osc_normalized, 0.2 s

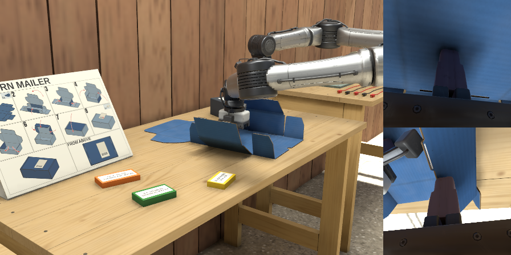R 551 -42 156, 0 0 -100, -5 -100 0, 0. L 586 89 15, 0 0 -100, -100 3 0, 0. Camera -56 1379 451, 51 -82 -26, -85 -53 0

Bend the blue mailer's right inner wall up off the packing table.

[-0.018, -0.060, 0.150, -0.002, -0.001, 0.034, 1.00, 0.000, 0.000, 0.000, 0.000, 0.000, 0.000, 1.00]
